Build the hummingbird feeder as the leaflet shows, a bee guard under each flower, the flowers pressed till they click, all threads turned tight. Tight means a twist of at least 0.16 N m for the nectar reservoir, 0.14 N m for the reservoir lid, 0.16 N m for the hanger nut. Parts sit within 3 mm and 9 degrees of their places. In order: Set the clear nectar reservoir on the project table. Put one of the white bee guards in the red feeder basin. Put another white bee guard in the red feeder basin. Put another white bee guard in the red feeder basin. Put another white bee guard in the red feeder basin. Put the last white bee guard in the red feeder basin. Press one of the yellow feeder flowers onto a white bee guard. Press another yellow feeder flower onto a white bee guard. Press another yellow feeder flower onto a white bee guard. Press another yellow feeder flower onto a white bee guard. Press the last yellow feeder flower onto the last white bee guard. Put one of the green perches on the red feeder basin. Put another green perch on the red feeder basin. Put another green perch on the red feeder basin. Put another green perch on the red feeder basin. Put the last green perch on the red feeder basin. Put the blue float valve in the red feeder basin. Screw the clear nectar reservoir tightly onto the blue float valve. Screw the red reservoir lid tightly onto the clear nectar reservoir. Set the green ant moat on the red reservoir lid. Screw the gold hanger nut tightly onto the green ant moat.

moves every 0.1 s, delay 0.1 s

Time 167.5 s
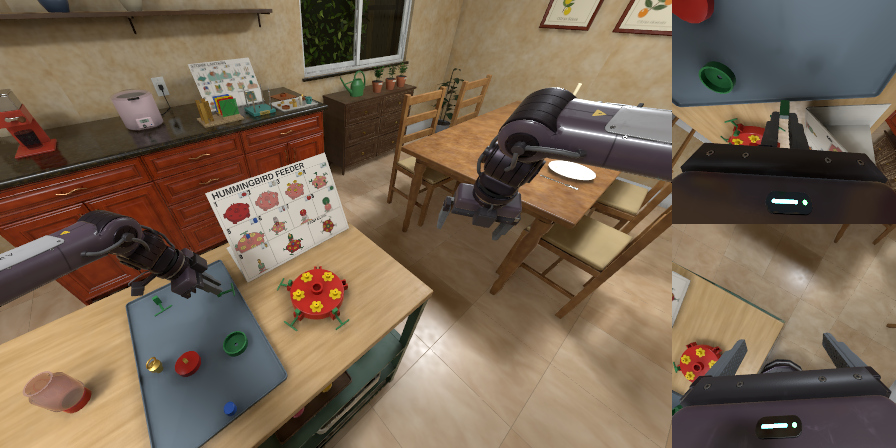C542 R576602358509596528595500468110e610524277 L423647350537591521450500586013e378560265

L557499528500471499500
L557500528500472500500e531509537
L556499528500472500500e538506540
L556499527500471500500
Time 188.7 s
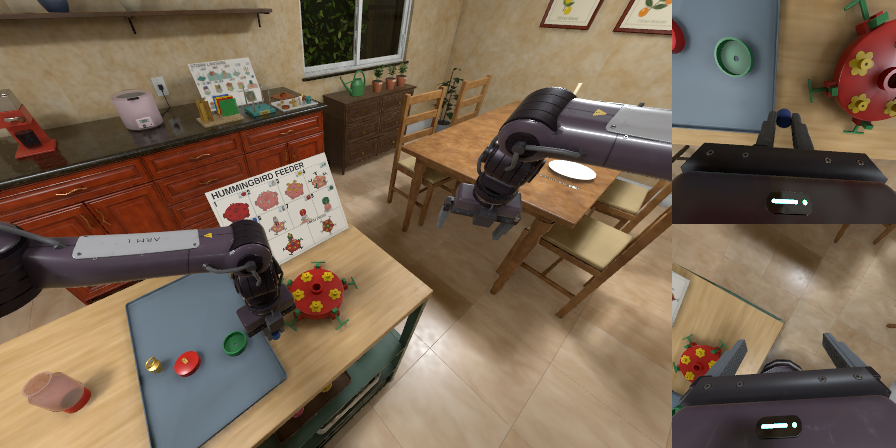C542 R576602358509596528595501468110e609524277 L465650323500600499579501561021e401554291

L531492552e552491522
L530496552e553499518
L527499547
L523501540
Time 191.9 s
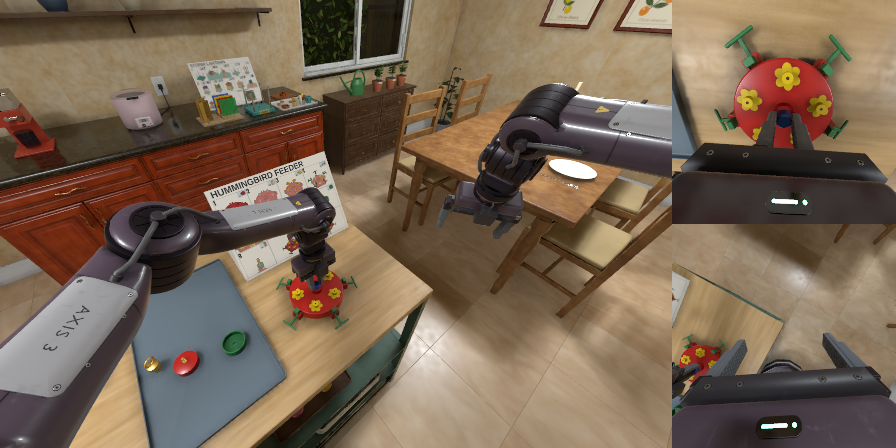C542 R576601357509596528595501468110e609523276 L485656358500600500579500561021e442558303

hold
hold
hold
hold
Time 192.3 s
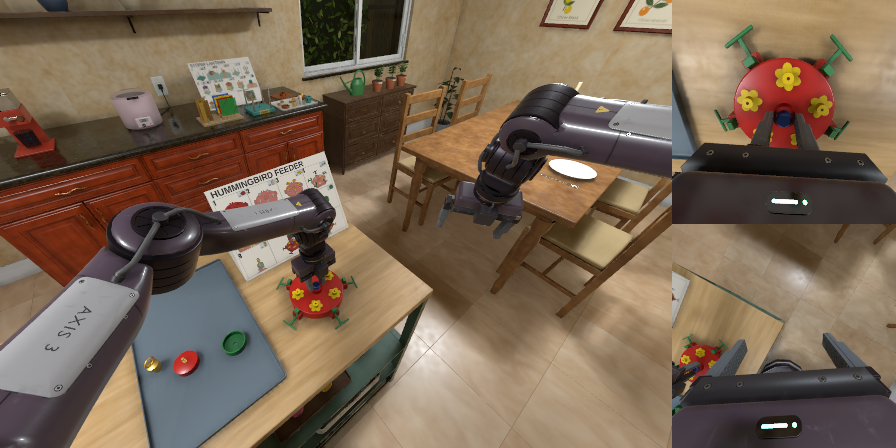C542 R576601357509596528595501468110e609523276 L485656358500600500579500561030e443558303

hold
R499497498 L499497499
R499492498e497493503 L499492499e504495500
R499485499e497486504 L499485498e504488500
R499479499e497481504 L499479498e504482500
R499475498e497479503 L499475498e503480500
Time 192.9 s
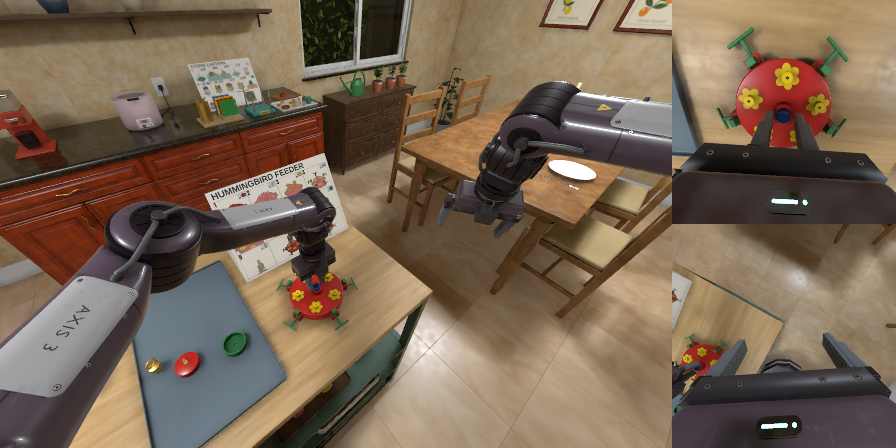C542 R576600357509596528595501468110e609523276 L485656358500600500579500561030e442557303

R499476498e497480503 L499477498e503481500
R499479499e497481504 L499480498e504483500
R499481499e497482504 L499481498e505484500
R499482499e498482504 L499482498e505484500
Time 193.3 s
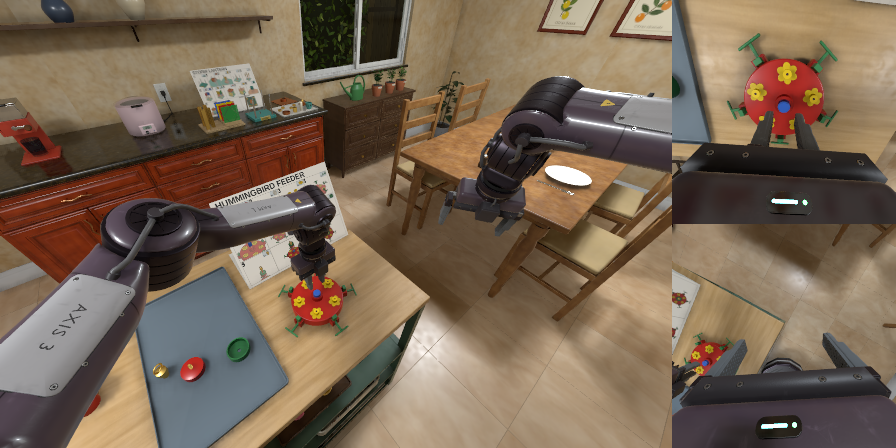C542 R576598358509596528595501468110e609522276 L485654358500600500579500561030e442557303

R499482498e498481504 L499481498e505484500
R499479498e498479503 L499479498e504482500
R499478498e497479503 L499479498e504481500
R499479498e497481504 L498480498e504483500
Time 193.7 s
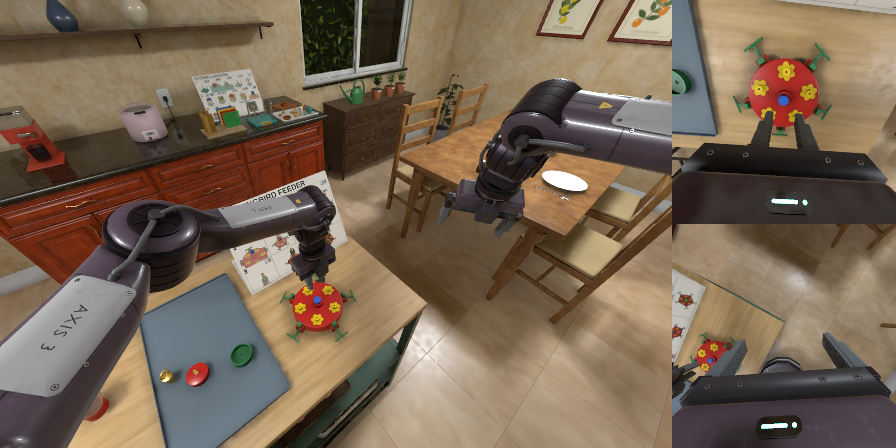C542 R576599357509596528595501468110e609523276 L485655358500600500579500561030e442557302

R499480498e497481504 L499481498e505484500
R499481499e497481504 L499481498e505484500
R499485499e498483505 L499484498e506485500
R499491498e498488505 L498491498e506491500
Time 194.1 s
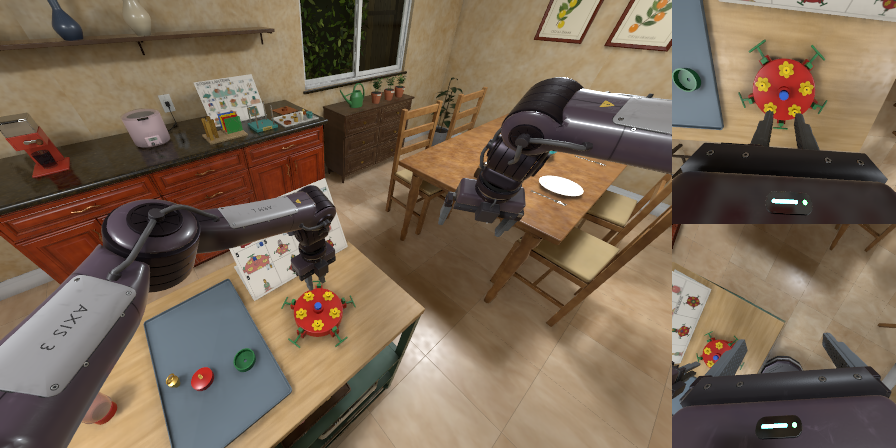C542 R576599357509596528595501468110e609522276 L485655358500600500579500561030e442557303

hold
hold
R499499499
hold
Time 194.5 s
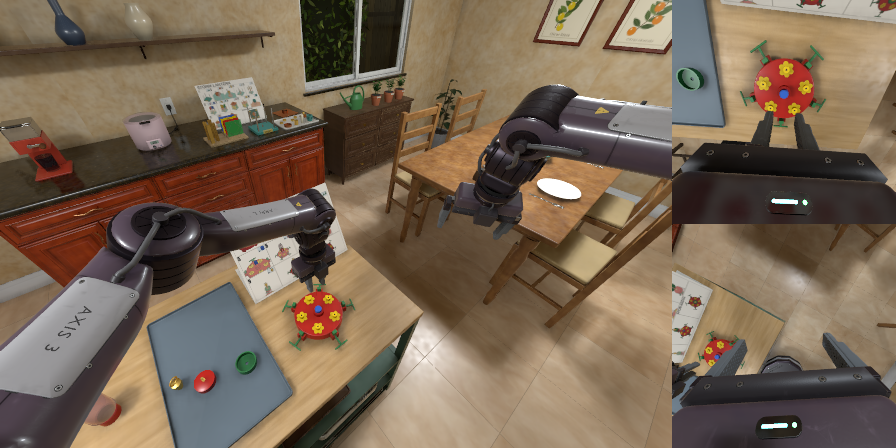C542 R576601357509596528595500468110e609523276 L485657358500600500579500561030e443558303

hold
L493493495500496500500
L484489491500491500500
L471491484500484499500
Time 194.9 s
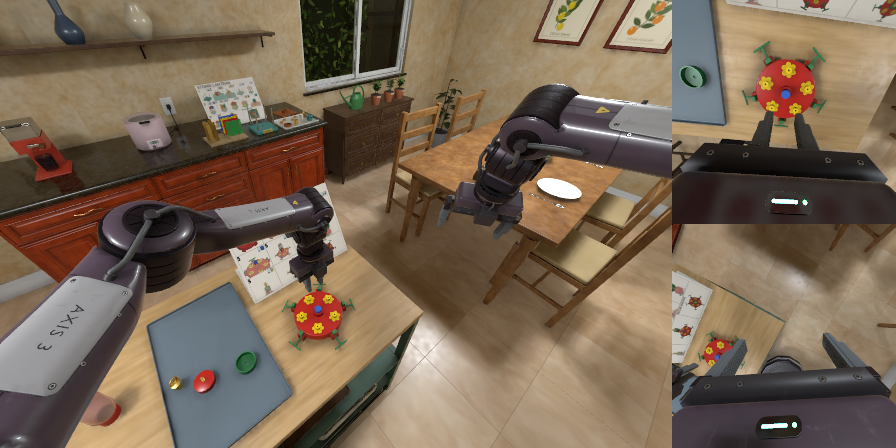C542 R576601357509596528595501468110e609523276 L483655357500600500576500565030e441557302

L458496477500476499540
L447499472500470500540
L442500469500466500540
L441500468500465500540e444502474
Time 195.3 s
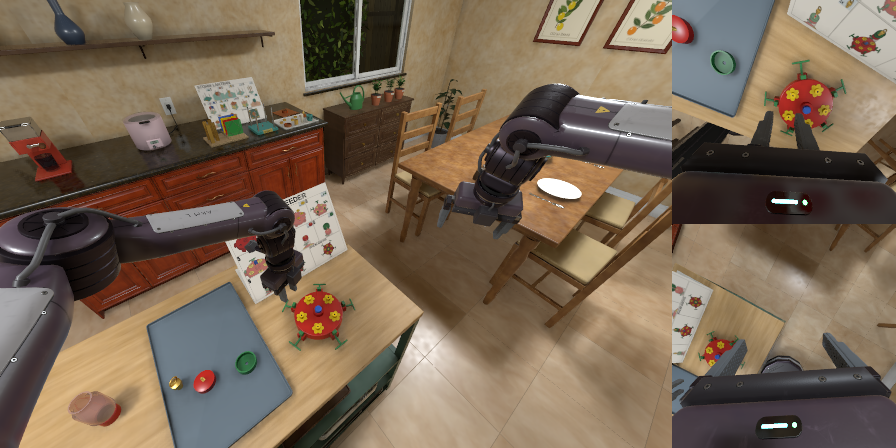C542 R576601357509596528595501468110e609523276 L464653347501600500546500589030e418556298

L441499468499465500540e449501470
L442499468499465500540e453503466
L442500468499465500528e457502462
L441500468500464500500e461502459
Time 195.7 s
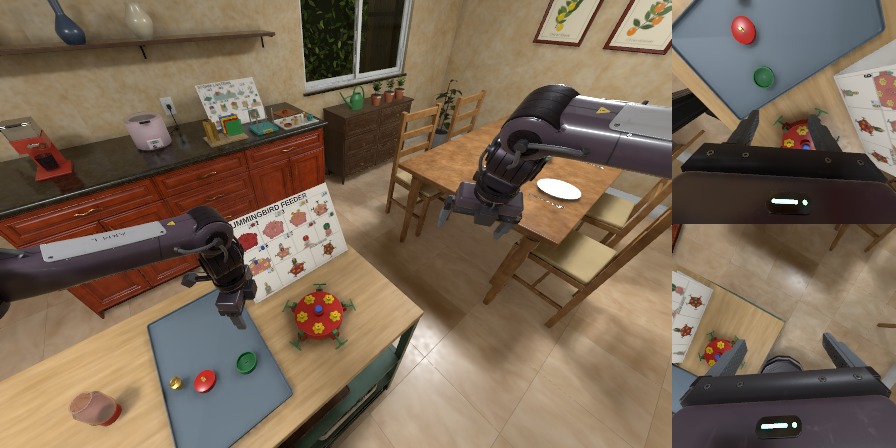C542 R576601357509596528595501468110e610523276 L438653333501600500493500600078e393557284

L440500468500464500500e465499456
L440500468499465500500
L441499469499465500500
L442500469500465500500
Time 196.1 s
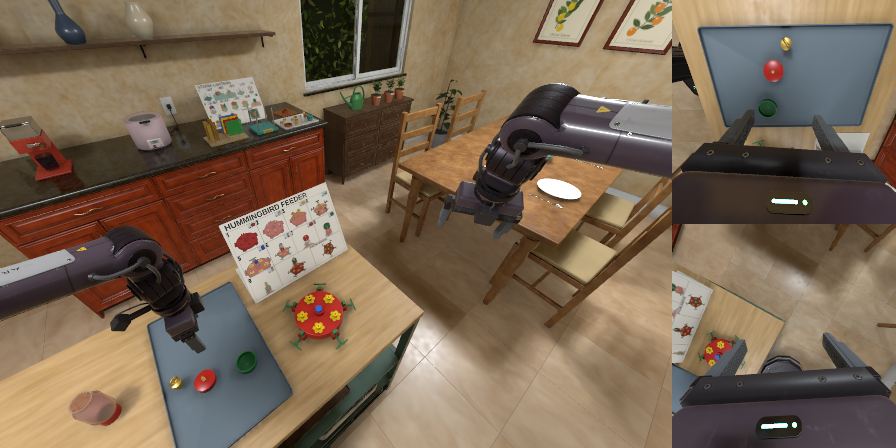C542 R576600358509596528595501468110e610523276 L411653320501600500441500581084e377557263

L442500469500465500500
L442499469499465500500
L442499469499465501500
L442500469500465501500
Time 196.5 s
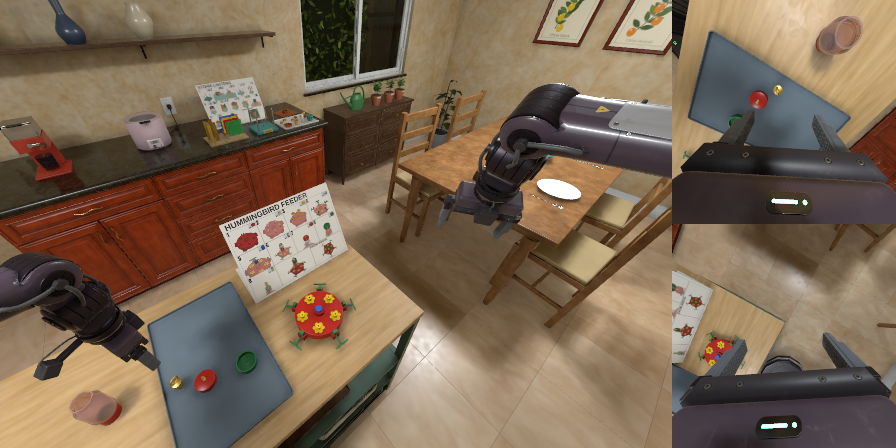C542 R576600358509596528595501468110e610523277 L385654307501600500408501538084e369557242

L443500469500466500500
L449503472500469500500
L457509476500473500500
L470521483500481501500
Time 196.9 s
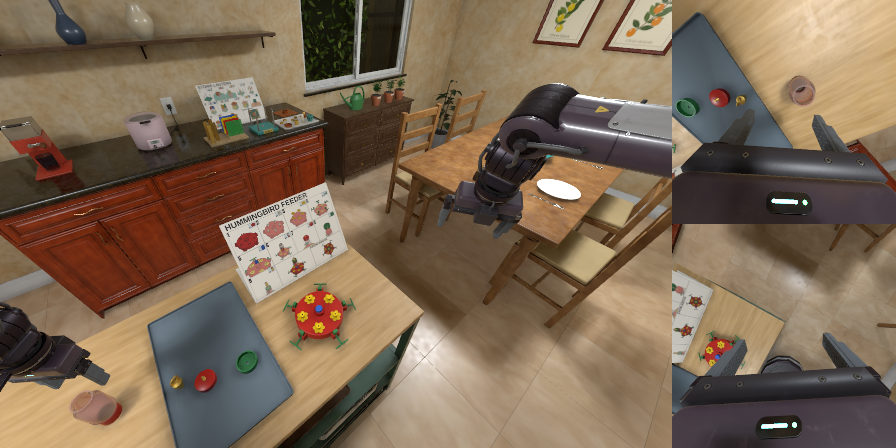C541 R576600358509596528595500468110e610523277 L361655294501600500401501488084e368556227

L482529490500489501500
L493526496
L499518498500499500500
L501508499
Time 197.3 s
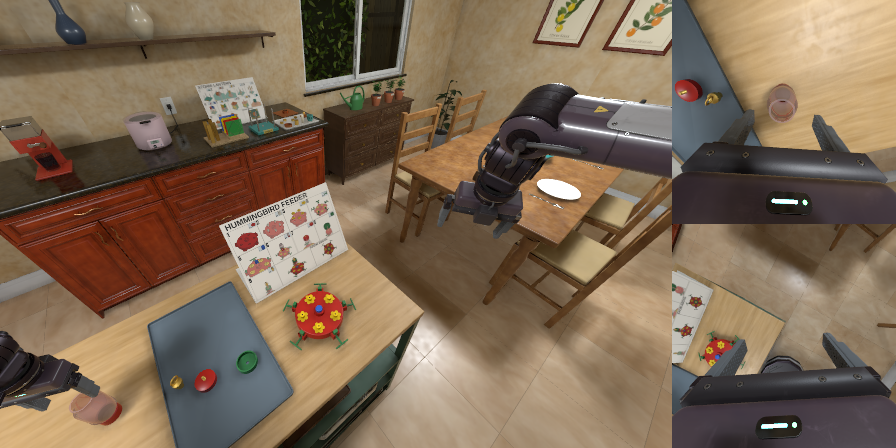C542 R576600358509596528595500468110e610523277 L354666290501600500403501474084e368557228

hold
hold
hold
hold
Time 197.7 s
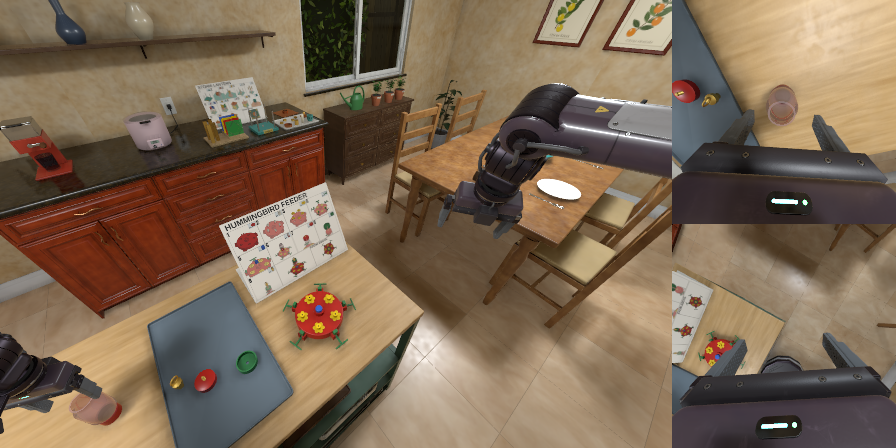C542 R576600358509596528595500468110e610523277 L353668290501600500404501473084e368557229

hold
L502499500
L504499500
hold
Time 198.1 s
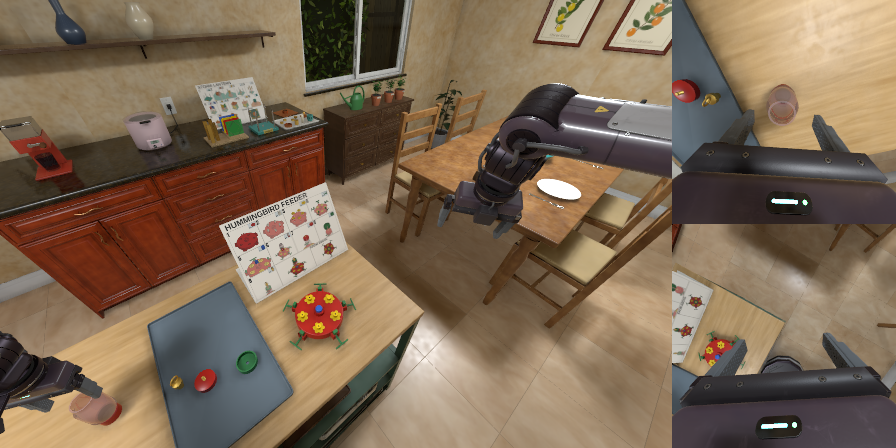C542 R576600358509596528595500468110e610523277 L354668291501600500404501474084e368557229

hold
hold
L501502500
L502505500500500501500
L502511499
